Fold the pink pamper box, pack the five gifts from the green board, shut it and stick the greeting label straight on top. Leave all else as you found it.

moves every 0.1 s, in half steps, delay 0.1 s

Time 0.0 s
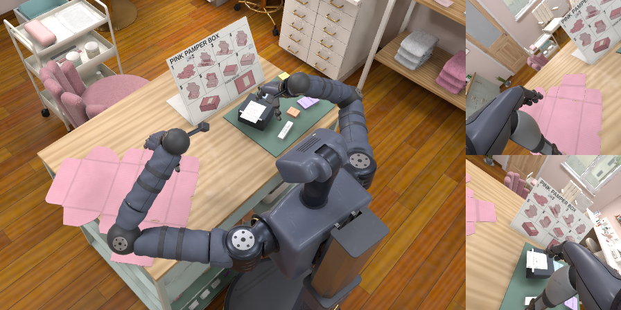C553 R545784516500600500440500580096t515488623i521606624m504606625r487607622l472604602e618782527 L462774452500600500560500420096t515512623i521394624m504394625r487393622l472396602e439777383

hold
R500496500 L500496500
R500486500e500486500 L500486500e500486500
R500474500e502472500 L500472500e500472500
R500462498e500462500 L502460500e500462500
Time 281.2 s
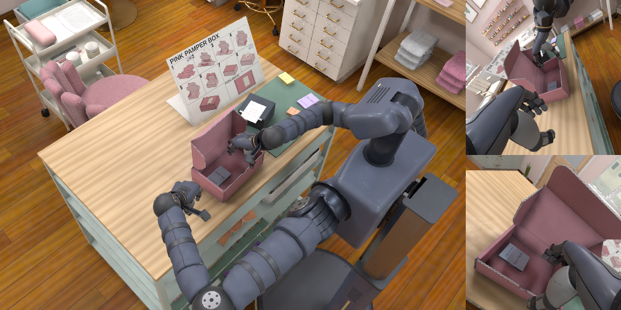C553 R526811481499600500422499563077t515501624i521593626m504593625r488593622l473593608e601787520 L483798422503600508468509406037t515479624i521427625m504427625r488427621l473425609e503741325

R582490565e588484561
R581492569e596488553
R579494571
R575494573
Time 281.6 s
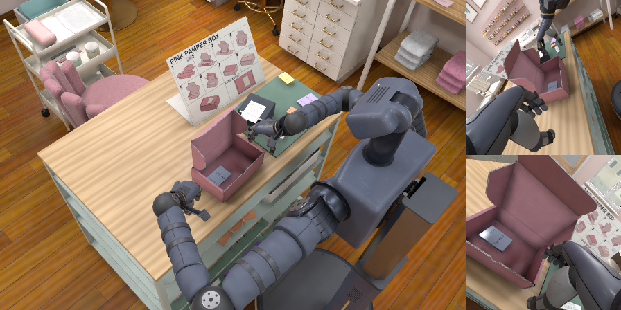C553 R542809494500600500422500563077t515501624i521593626m504593625r488593622l473593608e616784529 L483798422503600508468509406037t515479624i521427625m504427625r488427621l473425609e503741325

R571494575500502500500
R567496580500504500500
R561496584500504498500
R557498586500506498500
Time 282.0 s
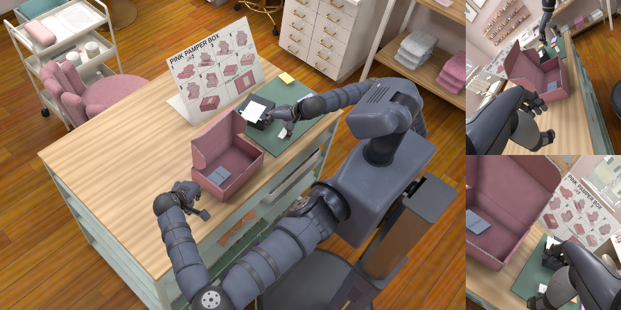C553 R557808511500600500423500564077t515501624i521593626m504593625r488593622l473593608e641780536 L483798422503600508468509406037t515479624i521427625m504427625r488427621l473425609e503741325

R553500588500508500500
R551500590500508500500
R549500592500508500500
R549500592500508500500
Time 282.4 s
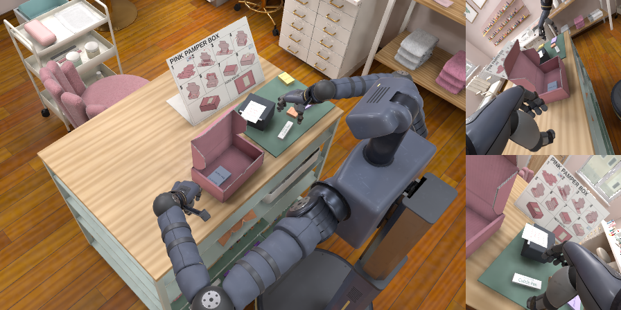C553 R569808531500600500427500568077t515501624i521593626m504593625r488593622l473593608e662771537 L483798422503600508468509406037t515479624i521427625m504427625r488427621l473425609e503741325

R549500590500508500500
R549500590502508500500
R549502590502508500500
R549500592500508500500
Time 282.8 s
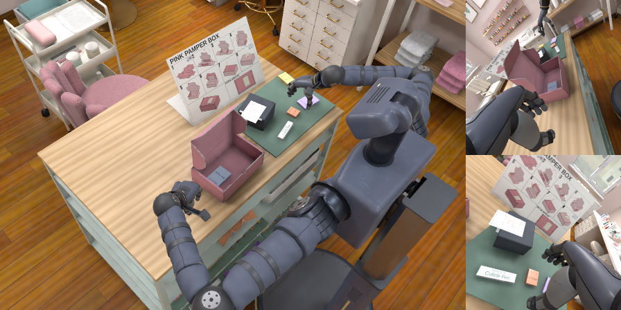C553 R580808551500600500431500572077t515501624i521593626m504593625r488593622l473593608e677762534 L483798422503600508468509406037t515479624i521427625m504427625r488427621l473425609e503741325

R549502592500508500500
R549508588500508500500
R543528578500506500500
R536546565502506500500
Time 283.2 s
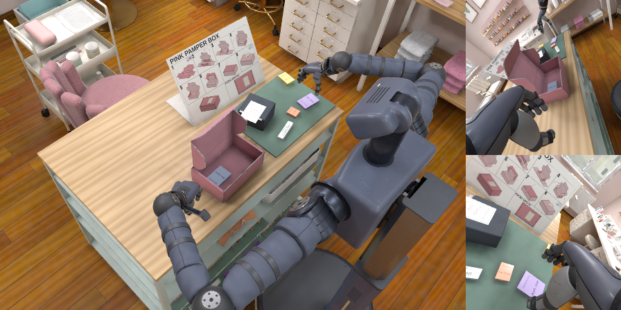C553 R591809571500600499435501576077t515501624i521593626m504593625r488593622l473593608e684756532 L483798422503600508468509406037t515479624i521427625m504427625r488427621l473425609e503741325

R521552537
R506544512
R500526500
R500508498
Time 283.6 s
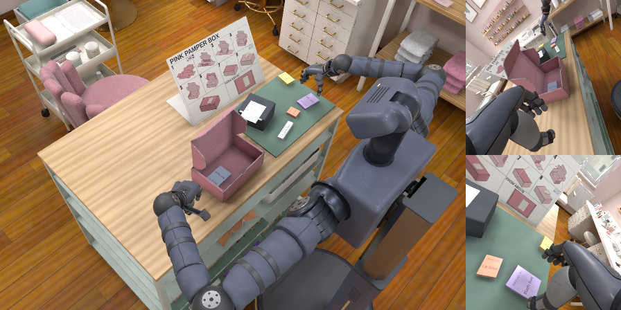C553 R595820578500600500437500577077t515501624i521593626m504593625r488593622l473593608e685758531 L483798422503600508468509406037t515479624i521427625m504427625r488427621l473425609e503741325

R500502498
hold
R500506500
R500530500500502500500
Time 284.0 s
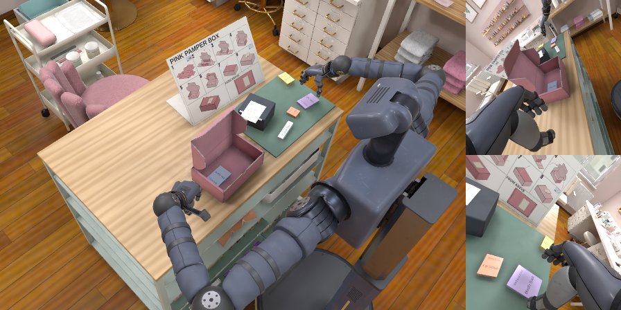C553 R595821578500600500437500577077t515501624i521593626m504593625r488593622l473593608e685758531 L483798422503600508468509406037t515479624i521427625m504427625r488427621l473425609e503741325

R500558500500504500500
R500572500e486522503
R500572500500502502500
R500554502
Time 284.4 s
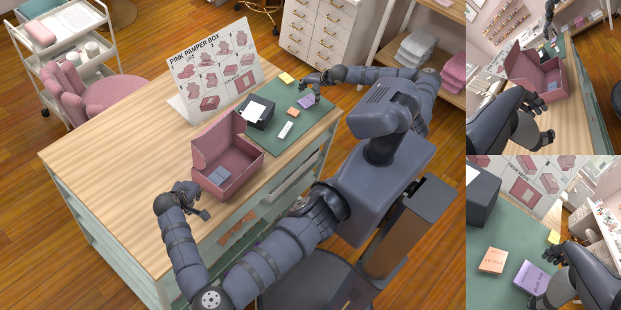C553 R595833578500600500438500579077t515501624i521593626m504593625r488593622l473593608e683762531 L483798422503600508468509406037t515479624i521427625m504427625r488427621l473425609e503741325

R502538498500500500500
R502518498
hold
hold
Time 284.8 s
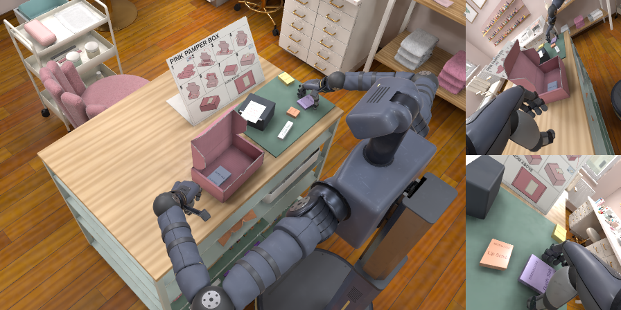C553 R595840578500600500438500579077t515501624i521593626m504593625r488593622l473593608e681765531 L483798422503600508468509406037t515479624i521427625m504427625r488427621l473425609e503741325

Rt500504500i500497500m500495500r500496500l500495501
R500500502t500505500i500496500
Ri500496500m500495500r500496500l499495501
Rt500504500i500496500m500495500r500496500l499499499
Rt500504500i500496500m500495500r500495500l499502499
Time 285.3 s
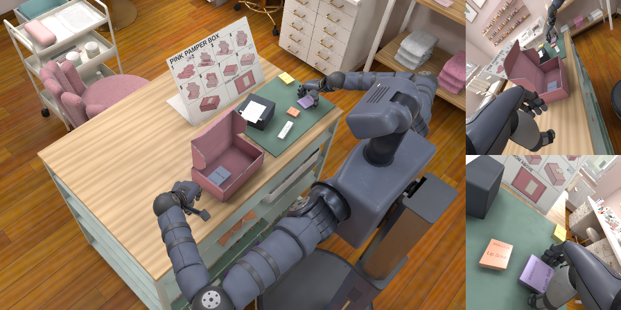C553 R595840578500600500438500579068t515505624i521589626m504587625r488589622l473584611e681765531 L483798422503600508468509406037t515479624i521427625m504427625r488427621l473425609e503741325

Rt500504500i500496500m500495500l499503498
Rt500504500i500496500m500495500r500495500l499503498
Rt500504500i500495500m500495500r500495500l499503498
Rt500504500i500495500m500495500r500495500l499508498
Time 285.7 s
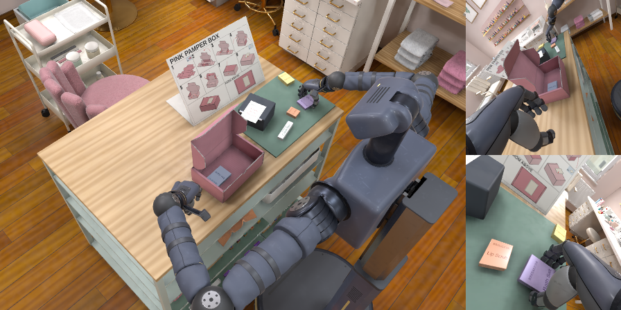C553 R595840578500600500438500579057t515510624i521584626m504581625r488583622l473582611e681765531 L483798422503600508468509406037t515479624i521427625m504427625r488427621l473425609e503741325

Rt500504500i500495500m500501500r500495500
Rt500499500i500495500m500501500r500495500
Rt500500499i501500500m500499500r500495500
Rt500507500i500497500m500497500r500499500
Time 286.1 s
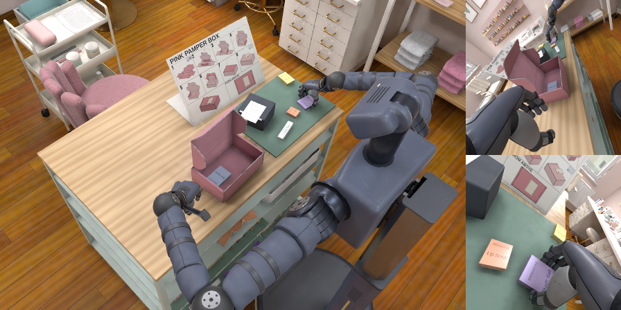C553 R595840578500600500438500579054t515511624i521579626m504581625r488578622l472590609e681765531 L483798422503600508468509406037t515479624i521427625m504427625r488427621l473425609e503741325

Rt501515499i500494499m500496499r500498499
Rt501519498i500491499m500496499r500497499
Rm500496499
Rt500518497i500490498m500494499
hold
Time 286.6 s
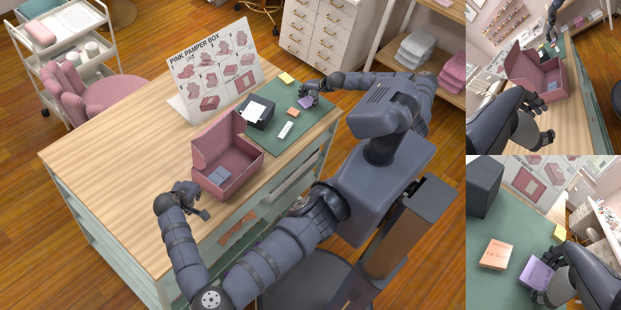C553 R595840578500600500438500579050t516513624i521578625m504578625r488577621l472590609e681765531 L483798422503600508468509406037t515479624i521427625m504427625r488427621l473425609e503741325

hold
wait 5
R500456500
R500410498
R498392496
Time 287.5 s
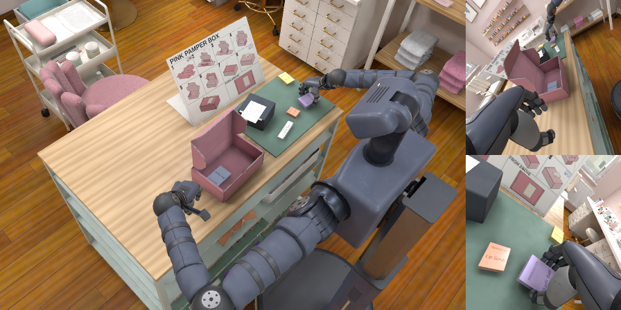C553 R595833578500600500438500579050t516513624i521578625m504578625r488577621l472590609e682764531 L483798422503600508468509406037t515479624i521427625m504427625r488427621l473425609e503741325

R496396490
R481410471500498500500
R468432449498494500500
R455460430498492500500
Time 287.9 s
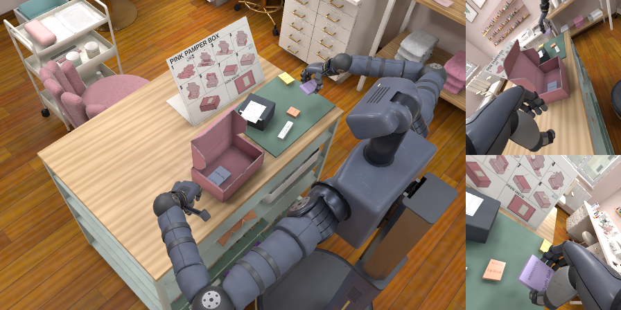C553 R592812573500600501437499578050t516513624i521578625m504578625r488577621l472590609e685756531 L483798422503600508468509406037t515479624i521427625m504427625r488427621l473425609e503741325

R447484416500490500500
R445498412500490500500
R445502412500492500500
R445502412500492500500e449534516
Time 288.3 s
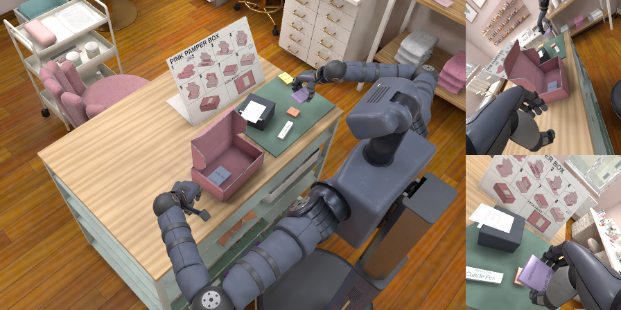C553 R581809555500600500432500573050t516513624i521578625m504578625r488577621l472590609e680760533 L483798422503600508468509406037t515479624i521427625m504427625r488427621l473425609e503741325

R445502412498490500500
R445500412498490500500
R447502412500490498500
R447502412500490498500t499518497i499491499
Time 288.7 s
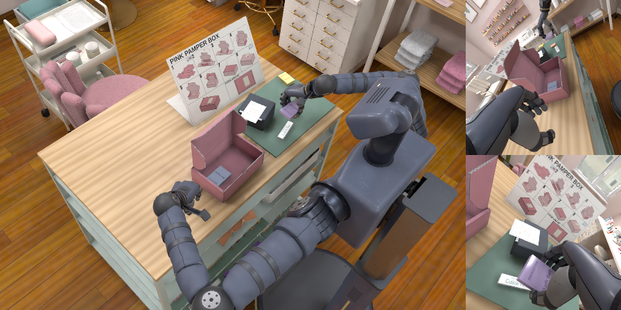C553 R568809535500600500427500569050t516513624i521578625m504578625r488577621l472590609e667769536 L483798422503600508468509406037t515479624i521427625m504427625r488427621l473425609e503741325

R445502412500490500500
R443502414500492500500e410536497
R441502414498492500500e404532492
R437502418498494500500e399532484
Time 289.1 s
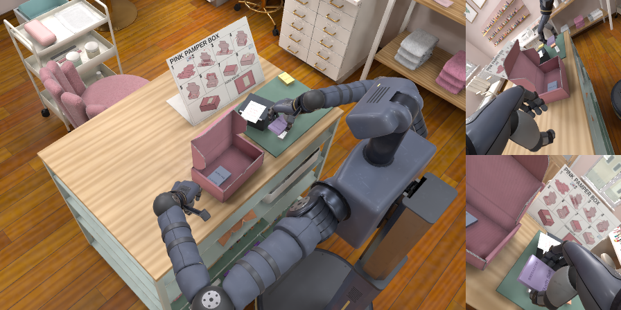C553 R556810516500600500423500564050t515513624i520578625m504578625r488577621l472590609e648778536 L483797422503600508468509406037t515479624i521427625m504427625r488427621l473425609e503741325

R433506422500496500500e395532476
R427506429e395526470
R423506431e397520464
R421508433e402514458
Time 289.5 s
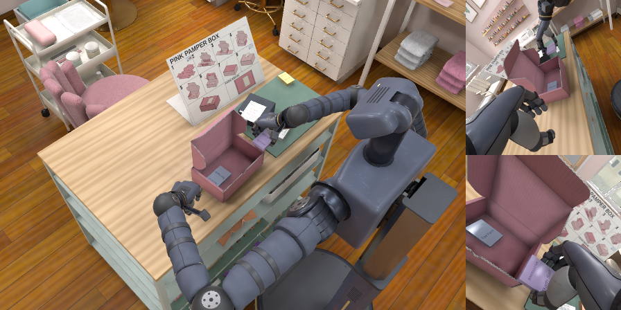C553 R540811499500600500421501561050t515513624i520578625m504578625r488577621l472590609e625785531 L483798422503600508468509406037t515479624i521427625m504427625r488427621l473425609e503741325

R420510439e408508455
R417518465
R418530495
R435548526500498502500
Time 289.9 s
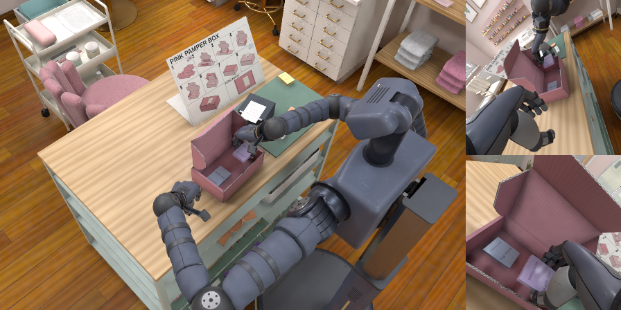C553 R520816489501600500421501561050t515513624i520578625m504578625r488577621l472590609e603787520 L482798422503600508468509406037t515479624i521427625m504427625r488427621l473425609e503741325

R458566546
R479586537
R493594516e520528489
R500580504e516524489
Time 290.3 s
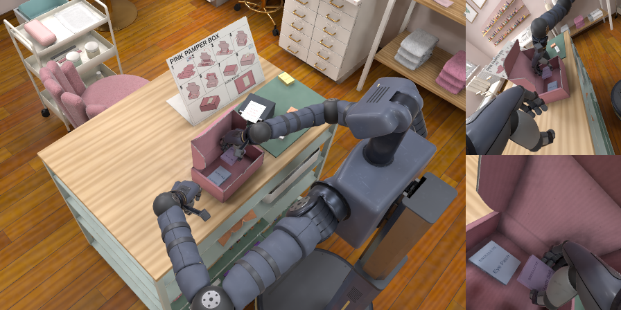C553 R513833495501600500421501561050t515513624i520578625m504578625r488577621l472590609e605792518 L483798422503600508468509406037t515479624i521427625m504427625r488427621l473425609e503741325

R502554502t498518497i500491499m501495499e512518492
R502528502
hold
hold
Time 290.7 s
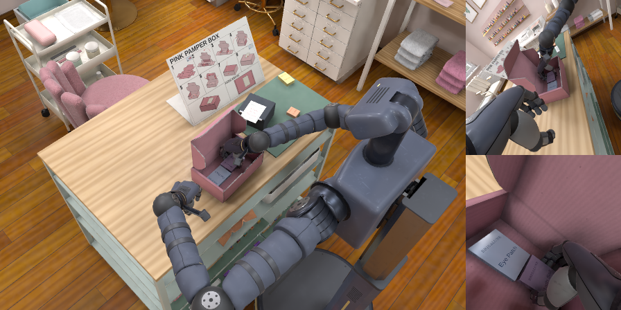C553 R513841495500600500421500561050t514513624i521578625m504578625r488578621l472590609e606794517 L482798422503600508468509406037t515479624i521427625m504427625r488427621l473425609e503741325

hold
Rt500514499i500493500m500496500r500498500
Rt500505500i500498500m500499500r500499500
Rt500499500i500501500m500501500r500501500l500501500
Rt500498500i500502500m500502500r500502500l500502499
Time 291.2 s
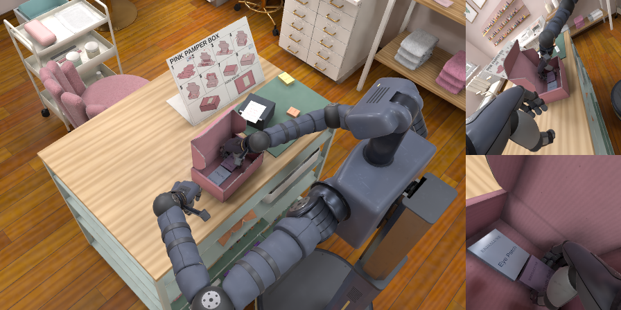C553 R513841495500600500421500561051t514512624i521578626m504578625r488578622l472590609e606794517 L482798422503600508468509406037t515479624i521427625m504427625r488427621l473425609e503741325

Rt500497500i500503500m500503500r500503500l500504499
Rt500496500i500504500m500504500r500504500l500505498
Rt500495500i500507500m500508500r500508500l499506498
Rt501497500m500509500l500502499
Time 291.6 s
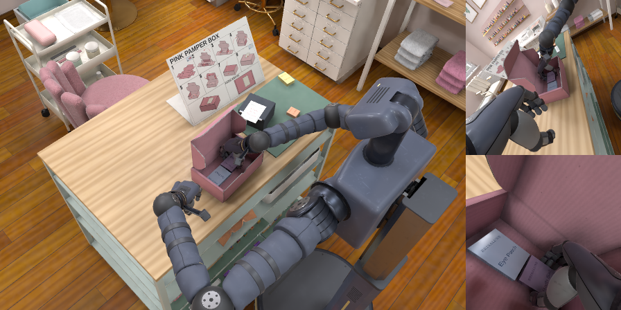C553 R513841495500600500421500561059t514508624i521582625m504582625r487582622l472594607e606794517 L483798422503600508468509406037t515479624i521427625m504427625r488427621l473425609e503741325

Rm500508500l500498501
Rl500496502
Rl500496501
hold
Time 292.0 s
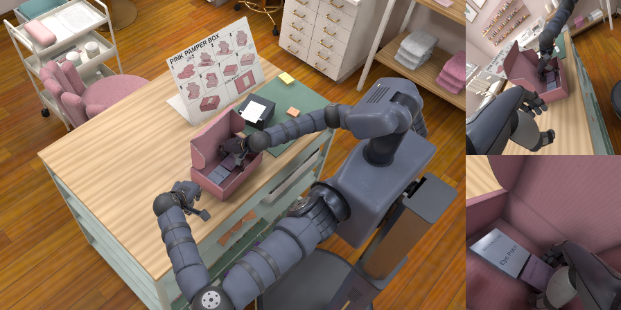C553 R513841495500600500421500561068t515506624i521587626m504590625r487588622l472592608e606794517 L483798422503600508468509406037t515479624i521427625m504427625r488427621l473425609e503741325

Rm500500499
R500498500m500499500
R500488500m500499500
R500450500m500499500
R500414498m500498500
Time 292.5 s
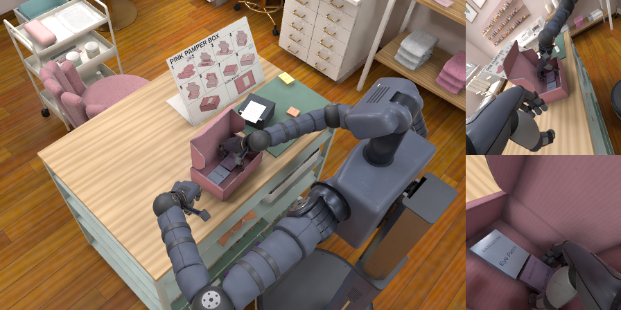C553 R513836496500600500421500561067t515506624i521587626m504589625r487588622l473589609e606793518 L482798422503600508468509406037t515479624i521427625m504427625r488427621l473425609e503741325

R502398494e479462517
R502402492e475460515
R502440494m500499500
hold
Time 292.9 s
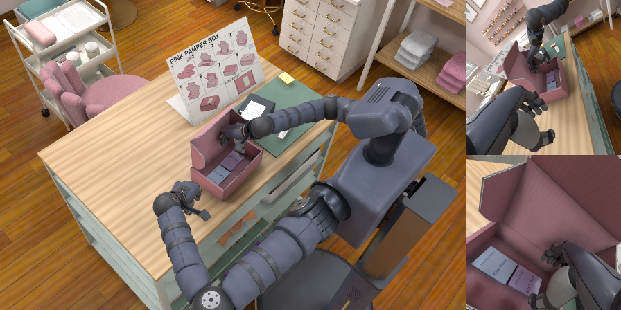C553 R514818494499600500421500561067t515506624i521587626m504588625r487588622l473589609e602787520 L483798422503600508468509406037t515479624i521427625m504427625r488427621l473425609e503741325

R500498500
hold
R504498496t500496500i500504500m500504500r500504500l500503499
R527486469t500490500i500511500m500510500r500511500l500508497
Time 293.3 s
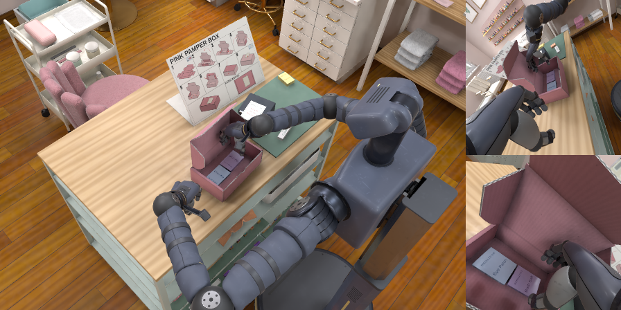C553 R514817494500600500421500561067t515506624i521587626m504588625r487588622l473589609e602786521 L483798422503600508468509406037t515479624i521427625m504427625r488427621l473425609e503741325

R554472448m500510500
R577470469l500506498
R588474507e553498532
R589482539e574492543
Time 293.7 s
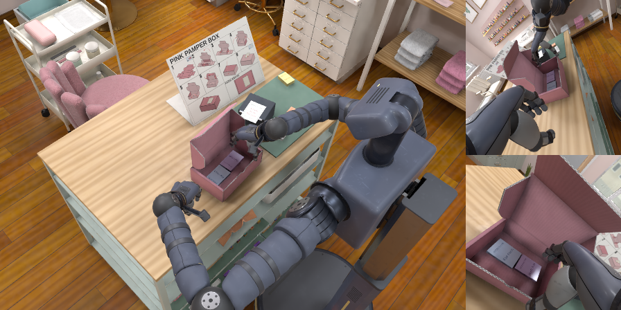C553 R529811488499600500421499561087t515496624i521598626m504598625r487598622l473599605e608787524 L482798422503600509468509406037t515479624i521427625m504427625r488427621l473425609e503741325

R584488559e590490547
R579492569e598484542
R571492573500502498500e601478538
R563494582
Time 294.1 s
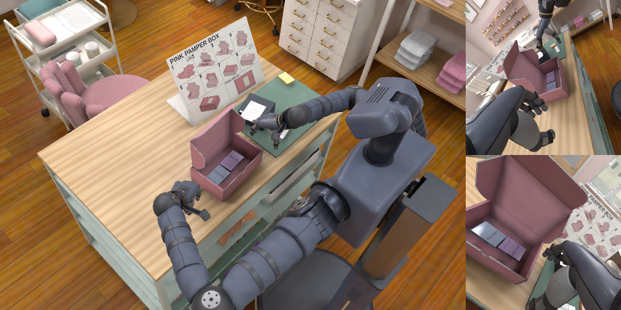C553 R545809501500600500421500561087t515496624i521598626m504598625r487599622l473599605e624785531 L483798422503600508468509406037t515479624i521427625m504427625r488427621l473425609e503741325

R553496588500504500500
R543498592500506500500
R534498597500506500500
R524498601500506500500
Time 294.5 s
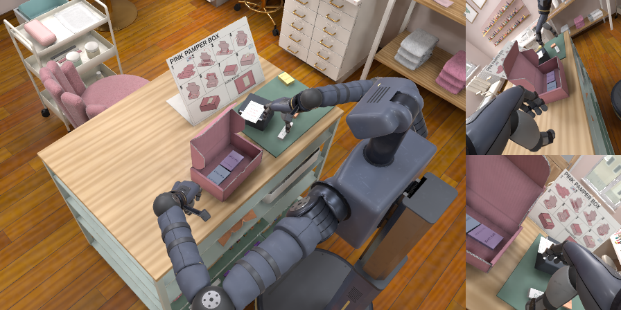C553 R556808520500600500423500564087t515496624i521598626m504598625r487599622l473599605e645779536 L483798422503600508468509406037t515479624i521427625m504427625r488427621l473425609e503741325

R520498601500506500500
R518500601500506500500
R518502601500508500500e532472505
R518500601500508500500
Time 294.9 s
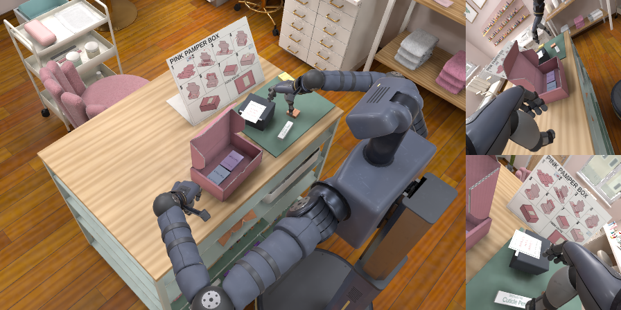C553 R560808543500600499426500567087t515496624i521598626m504598625r487599622l473599605e657773538 L483798422503600508468509406037t515479624i521427625m504427625r488427621l473425609e503741325

R520500601502506500500
R520498601502506500500
R518500599500508500500
R518500599500508500500
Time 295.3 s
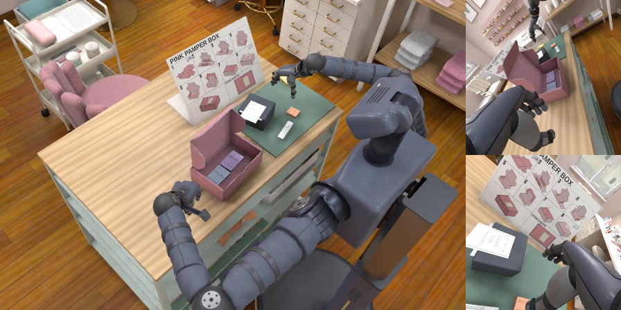C553 R564808566500600500429501571087t515496624i521598626m504598625r487599622l473599605e661769538 L483798422503600508468509406037t515479624i521427625m504427625r488427621l473425609e503741325

R518500601502506500500
R518500601502506502500
R518500599502508502500
R518502599502508500500
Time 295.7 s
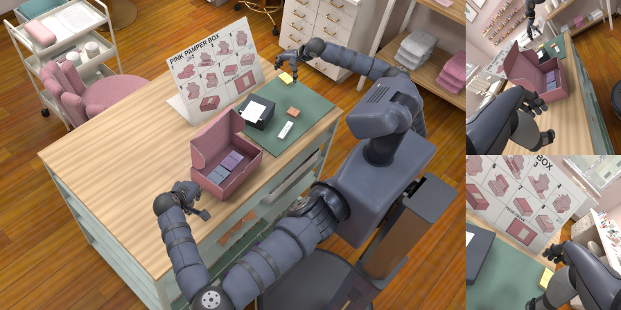C553 R568808591500600500434500575087t515496624i521598626m504598625r487599622l473599605e658767539 L483798422503600508468509406037t515479624i521427625m504427625r488427621l473425609e503741325

R518508599500506500500
R515528588500506500500
R513546572502506500500
R507552540
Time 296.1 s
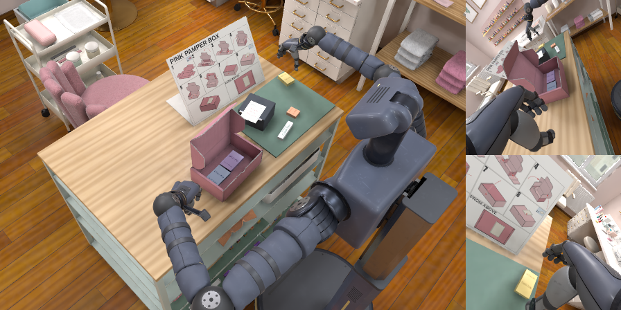C553 R572812609500600499437501578087t515496624i521598626m504598625r487599622l473599605e651768541 L483798422503600508468509406037t515479624i521427625m504427625r488427621l473425609e503741325

R502546512
R500526498
R500508498
hold
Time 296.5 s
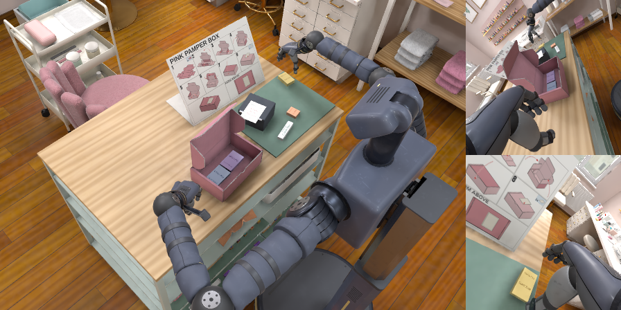C553 R572820612500600500438500578087t515496624i521598626m504598625r487599622l473599605e647771540 L483798422503600508468509406037t515479624i521427625m504427625r488427621l473425609e503741325

hold
R502532498e502504498
R504562496
R504574498
R502572500
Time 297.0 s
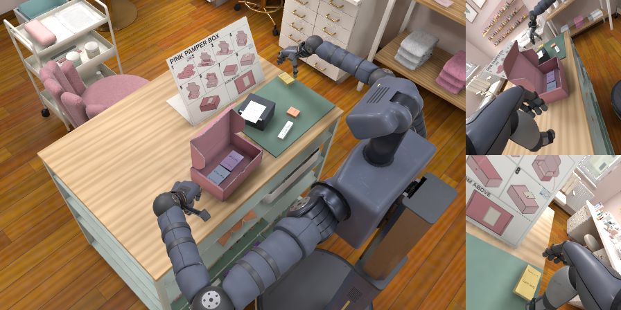C553 R573827612500600500438500578087t515496624i521598626m504598625r487599622l473599605e647772539 L483798422503600508468509406037t515479624i521427625m504427625r488427621l473425609e503741325

R502556500
R500538498
R500518500
hold
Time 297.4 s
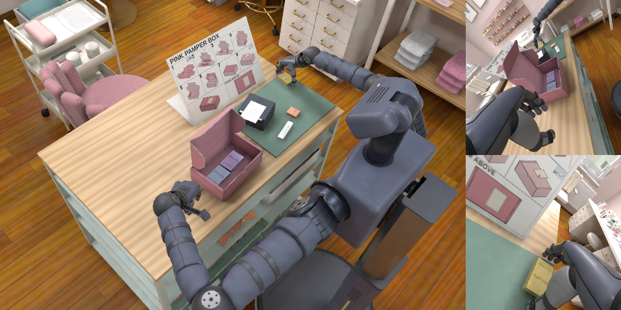C553 R573839612500600500438500578087t515496624i521598626m504598625r487599622l473599605e644777537 L482798422503600508468509406037t515479624i521427625m504427625r488427621l473425609e503741325

hold
Rt500505500i500497500m500495500r500496500l500497501
Rt500506500i500496500r500495500l500496502
Rt500506500i500496500m500495500r500495500l500498501
Rt500505500i500496500m500495500r500495500l500496502
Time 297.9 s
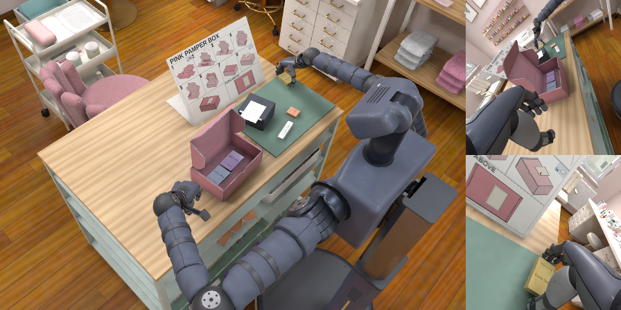C553 R573840612500600500438500578078t515501624i521594626m504594625r487595622l473596607e644777537 L483798422503600508468509406037t515479624i521427625m504427625r488427621l473425609e503741325

Rt500506500i500496500m500495500r500495500
Rt500506500i500496500m500495500r500495500l500496502
Rt500505500i500496500m500495500r500495500l500496501
Rt500505500i500496500m500495500r500495500l500496501
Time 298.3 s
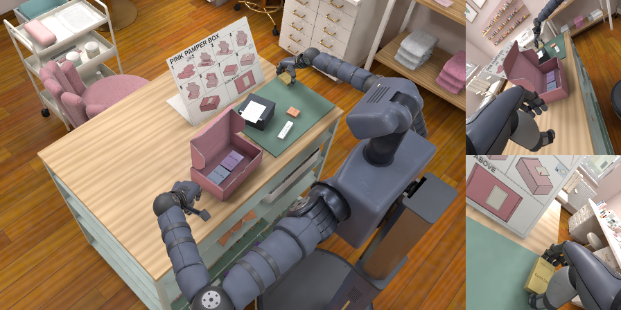C553 R573840612500600500438500578068t515506624i521590626m504588625r488589622l473592608e644777537 L483798422503600508468509406037t515479624i521427625m504427625r488427621l473425609e503741325

Rt500505500i500496500m500495500r500495500l500494500
Rt500499500i500496500m499500500r500495500l500494500
Ri500496500m500501500r500501500
Rt500504500i500499500m500499500r500500499
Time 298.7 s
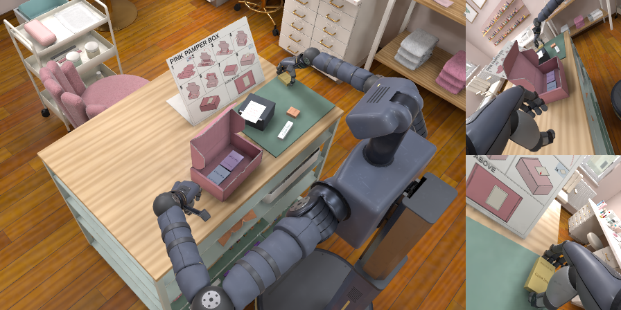C553 R573840612500600500438500578063t515508624i521586626m504585625r487584622l473584609e644777537 L483798422503600508468509406037t515479624i521427625m504427625r488427621l473425609e503741325

Rt500513500i500498500m500497500r500499500
Rt501520499i500494500m500495500
Ri500492499m500495499r500497500
Rt500518498i500491499m500493499l500499500
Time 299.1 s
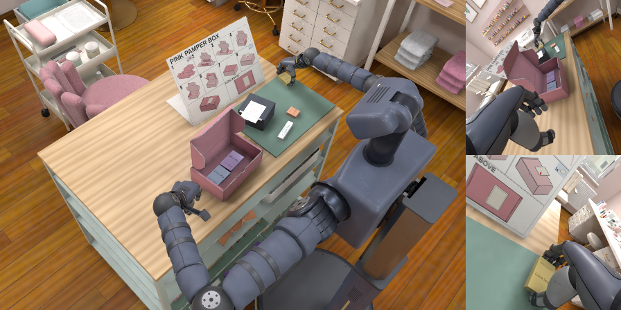C553 R573840612500600500438500578061t516510625i521586626m504585625r487585622l473583609e644777537 L483798422503600508468509406037t515479624i521427625m504427625r488427621l473425609e503741325

hold
Ri500491500
hold
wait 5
R500456500
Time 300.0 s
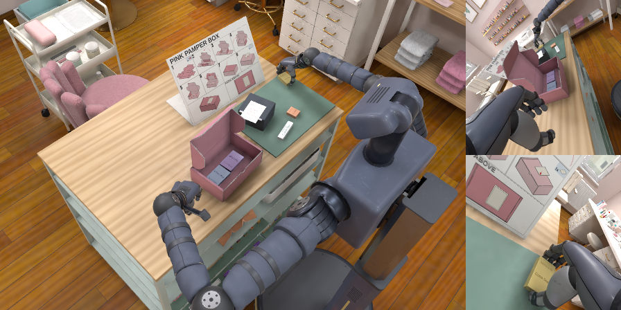C553 R573840612500600500438500578060t516510625i521585625m504585625r487584621l473582609e644777537 L483798422503600508468509406037t515479624i521427625m504427625r488427621l473425609e503741325

R500412498
R502392498
R500396490
R495410468500498500500
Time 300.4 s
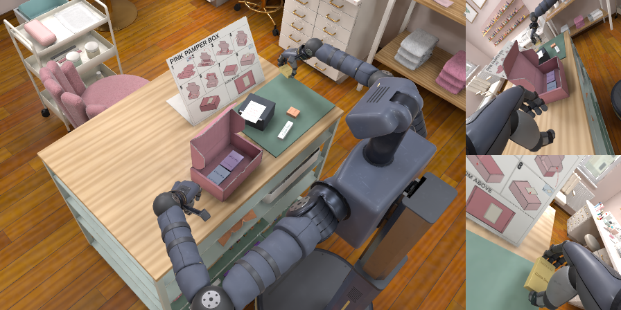C553 R573822611500600500438500578060t516510625i521585625m504585625r487584621l473582609e649770540 L483798422503600508468509406037t515479624i521427625m504427625r488427621l473425609e503741325

R490430442500496500500e536474505
R485458418498494500500e538482501
R482482405498492500500
R480498399498492500500
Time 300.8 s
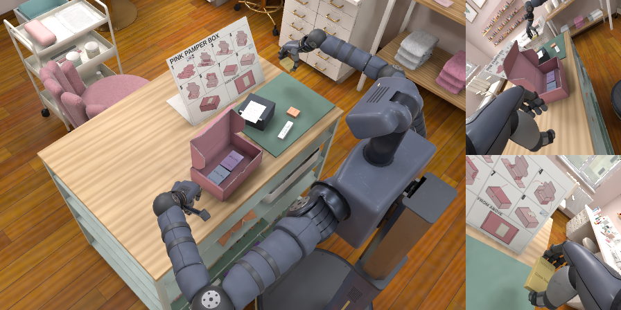C553 R571809600500600500436499576060t516510625i521585625m504585625r487584621l473582609e656767540 L483798422503600508468509406037t515479624i521427625m504427625r488427621l473425609e503741325

R480502399498492500500
R480504399498492500500t498518498m501494499
R480504399500492498500
R480502399500492500500
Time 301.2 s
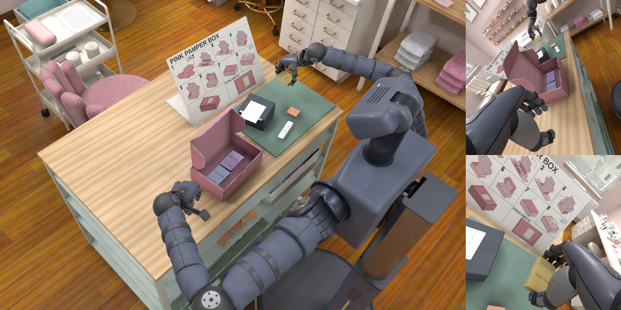C553 R567809577500600500431500573060t516510625i521585625m504585625r487585621l473582609e662768538 L483798422503600508468509406037t515479624i521427625m504427625r488427621l473425609e503741325

R480502397498492500500
R480500399498494500500
R480502399498494500500e482510501
R480502399498492500500
